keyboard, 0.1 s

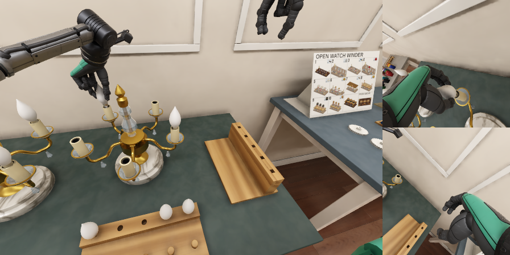R 204 55 446, -1 100 0, -44 -1 90, 44, tips 15 17 124, 24 76 125, 6 76 125, -10 40 66, -21 39 60. L -296 265 469, 3 100 -4, 89 -4 -44, 28, tips 15 -25 124, 24 -68 125, 6 -68 125, -10 -43 56, -22 -42 51. Base. Head -14 32. Camera 519, 2 65 76, 100 -4 0

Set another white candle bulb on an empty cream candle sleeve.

L> e11 x15 thumb 0 -1 0
